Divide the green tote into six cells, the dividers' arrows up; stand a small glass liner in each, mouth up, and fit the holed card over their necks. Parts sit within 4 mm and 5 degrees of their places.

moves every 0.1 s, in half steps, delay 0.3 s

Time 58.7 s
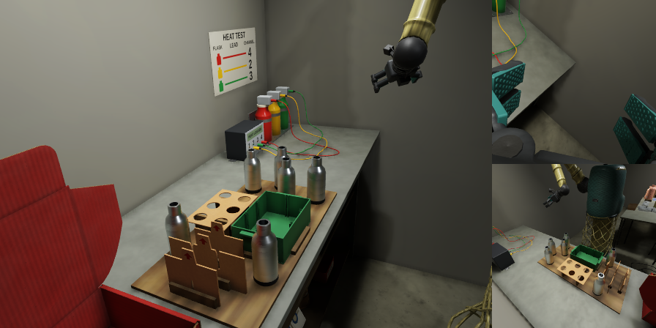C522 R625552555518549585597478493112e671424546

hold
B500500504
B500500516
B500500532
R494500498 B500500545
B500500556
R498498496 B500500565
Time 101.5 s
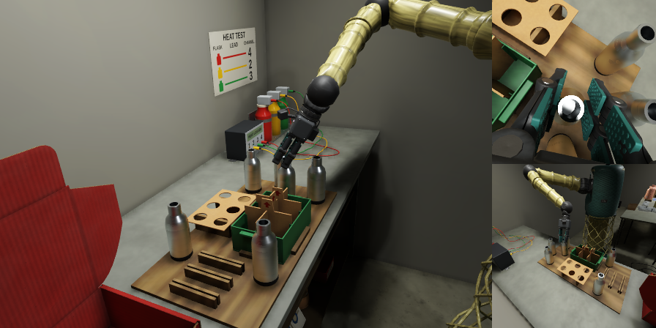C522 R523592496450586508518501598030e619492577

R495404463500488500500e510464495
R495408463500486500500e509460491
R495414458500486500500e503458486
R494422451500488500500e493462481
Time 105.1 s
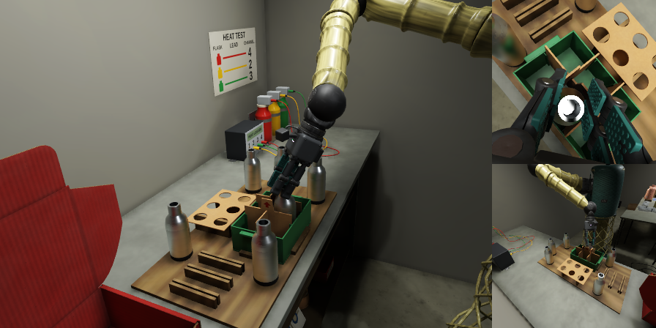C522 R517592445451587493487501599030e585484547

R500502500500500500500
hold
R500500500
hold
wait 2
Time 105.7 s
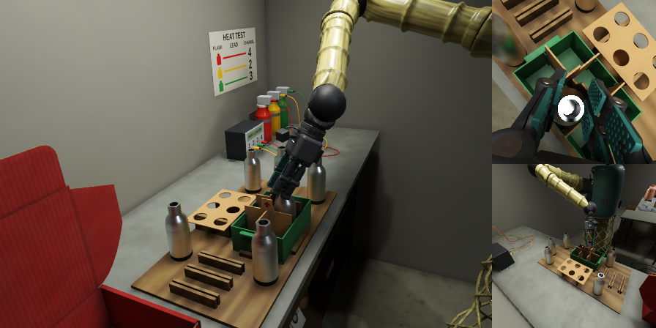C522 R517592446451587492487502599030e586485547

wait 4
R500498500500500500512
R500500500
hold
R500500498
hold
hold
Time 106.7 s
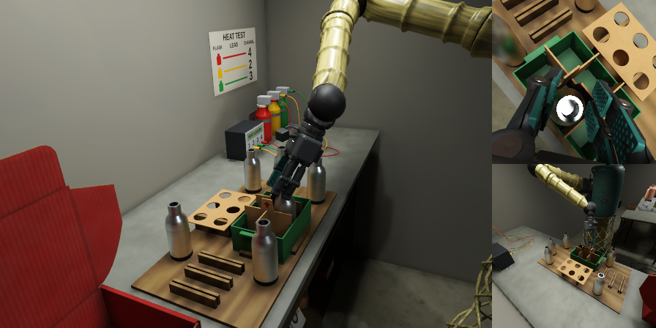C522 R517592446451587492487502599042e586485548

R500496500
R500482500
R502466498
R504458502
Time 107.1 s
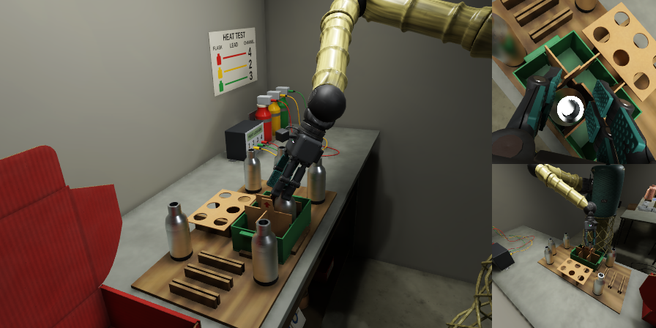C522 R517592446451587492487502599042e586484547

R507462511500500500505
R520472532500504500500
R532480555500508500510
R542484574500512500500
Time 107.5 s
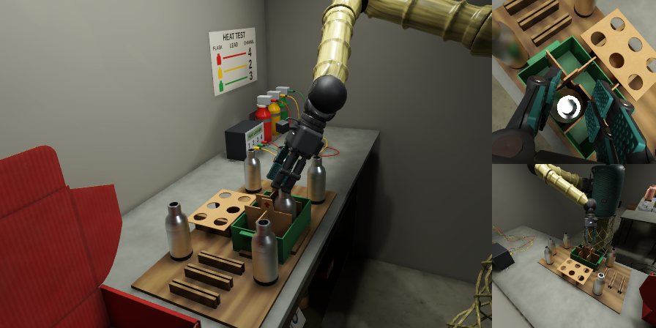C522 R517585446450586492487502599042e589480549

R550486582502518498504
R551492586502522498500
R551494586500522498500e577520564
R553496586500522498500e581526565
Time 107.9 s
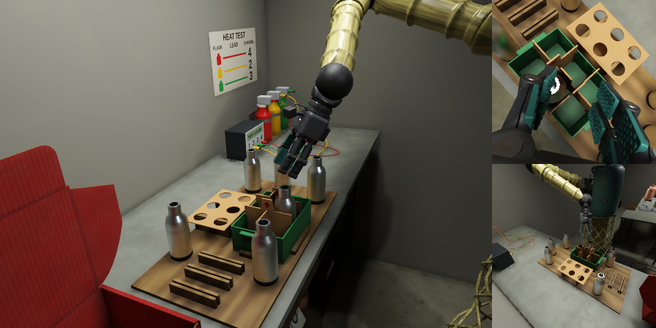C522 R525581459450586496494502600054e603479561

R553498588502520498500e583528561
R549500586502518498500
R548504580500518498500
R537510561502512498500
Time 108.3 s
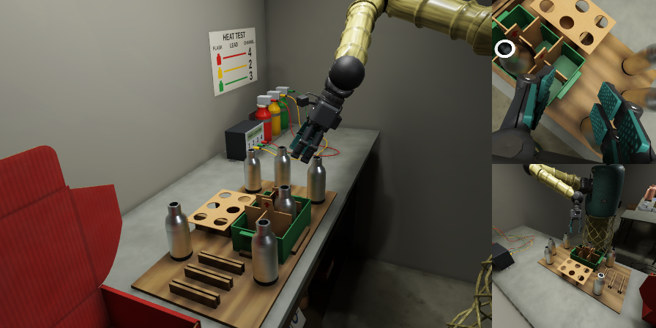C522 R537579479451587504511502599056e621485576

R523514538
R509510517502502498500
hold
hold
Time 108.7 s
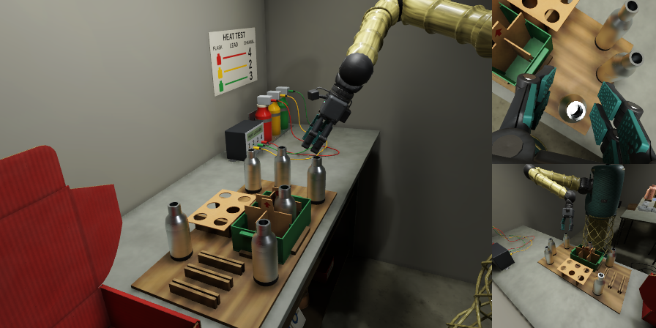C522 R546581494452587509520501598056e636492585

R500518498500500500492
R500538498500500500490
R500546500
R500544500
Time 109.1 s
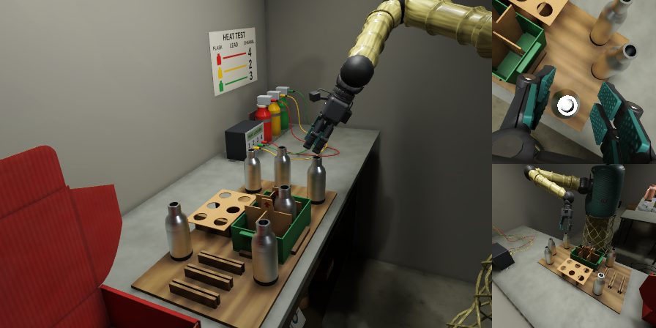C522 R547582496452587509521501598056e636492585

R500532498
R500516498
R500506500
hold
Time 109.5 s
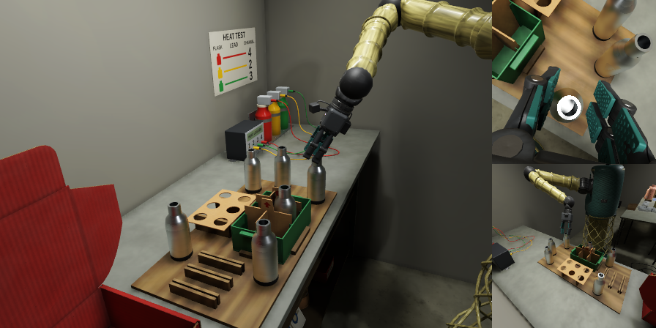C522 R547592496453588510521501598046e632495584

hold
R500498498500500500476
hold
hold
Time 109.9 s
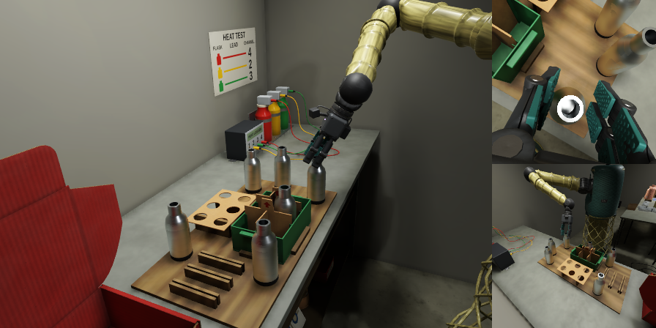C522 R547593496452587509521501598046e632495584

hold
hold
hold
R498486496
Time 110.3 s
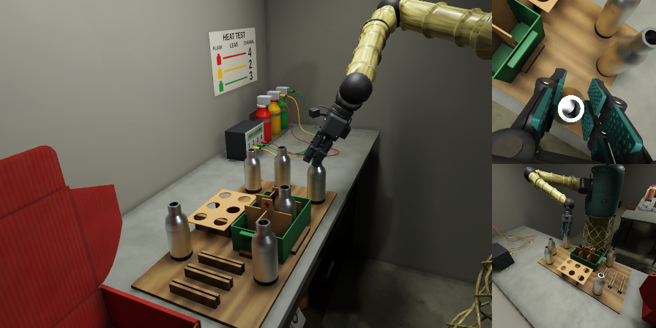C522 R547593496452587509521501598030e632495584

R495468492
R486450475500496500500
R475440456500492500500
R467434441500488500500
R461432435500484500500e457452462
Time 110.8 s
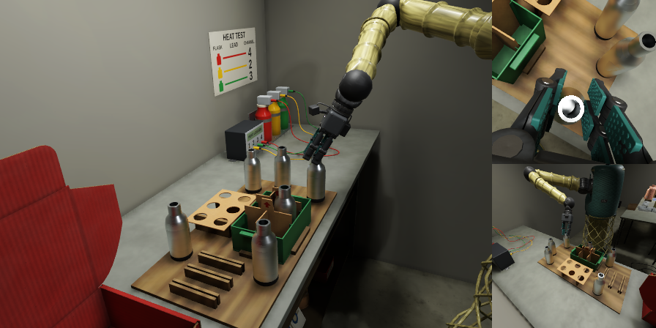C522 R546589495452587509521501598030e631492583

R459432433500482500500e457454460
R459434433500482500500
R459436433500484500500
R457438430500484502500
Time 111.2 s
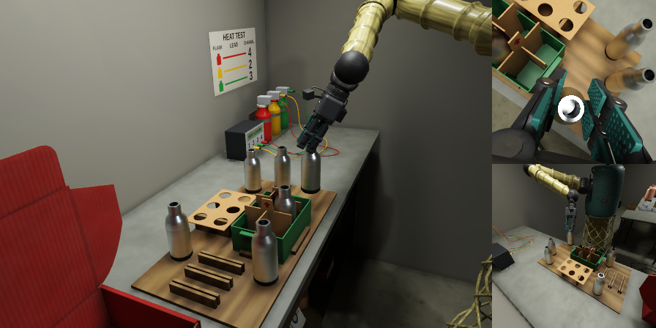C522 R538574481452588504511501599030e622481575

R463448437500488502500
R470462449500492500500
R480486468
R491506485
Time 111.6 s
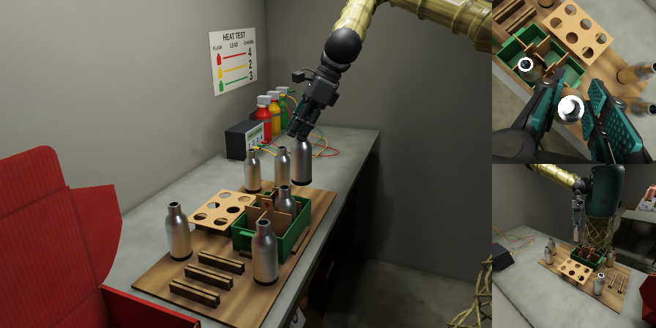C522 R529560467452588499498501600030e613470564

hold
R500502500
hold
hold
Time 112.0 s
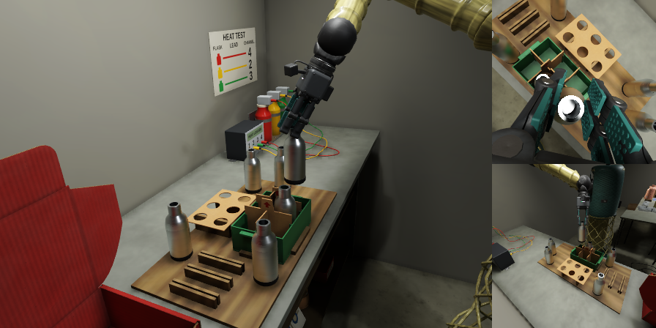C522 R525558461452588497496501600030e609468561

R500510498
R500522500
R500532500
R500538498
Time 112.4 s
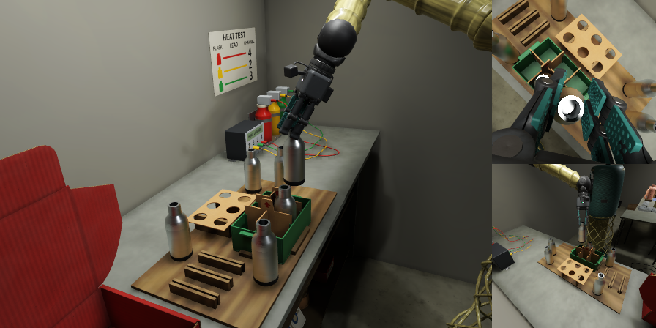C522 R525559460452588497496501600030e608469561

R500540498
R500540498
R500552498e480530500
R500566500
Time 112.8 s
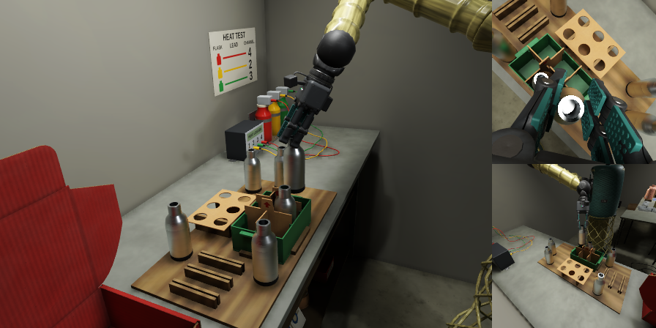C522 R525566461452588498496501600030e605472560

R500574500
R502572498
R502558498
R502540500
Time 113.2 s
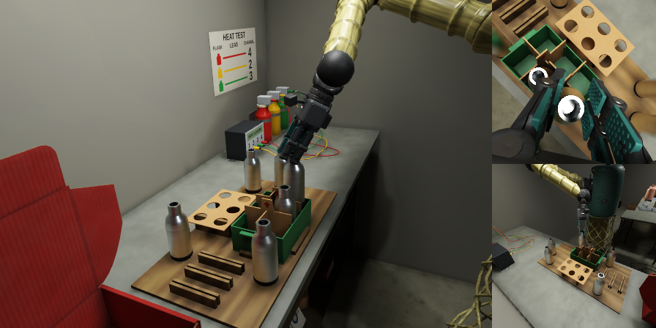C522 R525579461452588498496500600030e600479559

R502524500
R502512498
R500504498
hold
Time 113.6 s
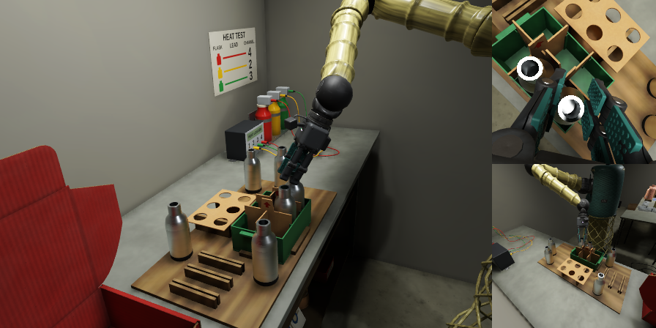C522 R525591461452588498496501600030e596484558

hold
R500500500
hold
hold
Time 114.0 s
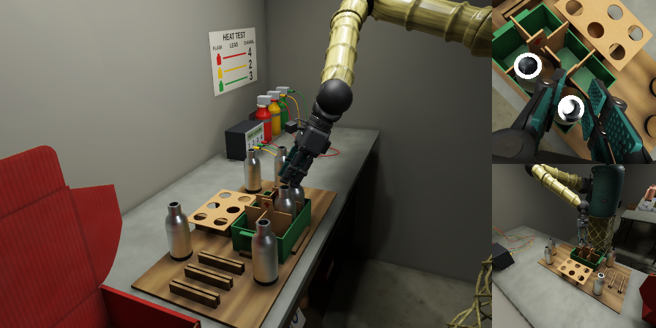C522 R525592460452588498496500600030e596484558

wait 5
R500500500500500500512
hold
hold
hold
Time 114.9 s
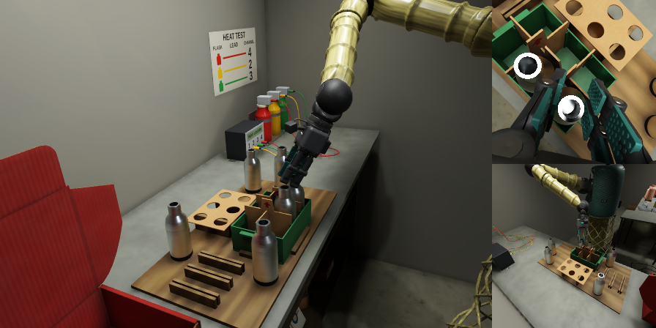C522 R525592461452588497496501600030e596484558

hold
hold
R500480498
R500462498
R502458504
